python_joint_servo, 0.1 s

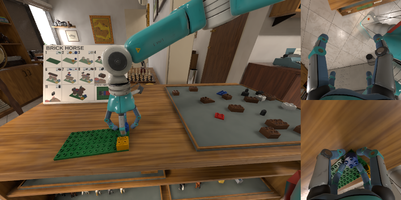R joints 81 42 -96 99 -96 63 101, 433 -144 852, 0 2 -100, -90 44 1, 42, tips 0 -27 123, 27 0 123, 0 28 122, -28 0 123. L joints 127 89 -80 108 -47 114 -35, 305 327 1307, -1 0 -100, 0 -100 0, 126, tips 0 73 123, 73 0 123, 0 -73 123, -73 0 123. Torso joints 478. Base. Head -35 28. Camera 151 -53 1100, 72 -51 -46, -58 -82 0
right.servo_j([1.416, 0.728, -1.679, 1.729, -1.673, 1.108, 1.755])
right.gripper.move(0.042)
right.move_thumb(0.000, -0.027, 0.123)
right.move_index(0.027, 0.000, 0.123)
right.move_middle(0.000, 0.028, 0.122)
right.move_ring(-0.028, 0.000, 0.123)
left.servo_j([2.220, 1.548, -1.388, 1.886, -0.827, 1.986, -0.616])
left.gripper.move(0.126)
left.move_thumb(0.000, 0.073, 0.123)
left.move_index(0.073, 0.000, 0.123)
left.move_middle(0.000, -0.073, 0.123)
left.move_ring(-0.073, 0.000, 0.123)
torso.move(0.478)
base.move(0.000, 0.000, 0.000)
head.move(-0.615, 0.480)

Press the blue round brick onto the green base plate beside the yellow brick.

right.servo_j([1.420, 0.731, -1.677, 1.735, -1.671, 1.111, 1.757])
right.gripper.move(0.047)
right.move_thumb(0.000, -0.027, 0.122)
right.move_middle(0.000, 0.033, 0.123)
right.move_ring(-0.031, 0.000, 0.123)
head.move(-0.614, 0.481)
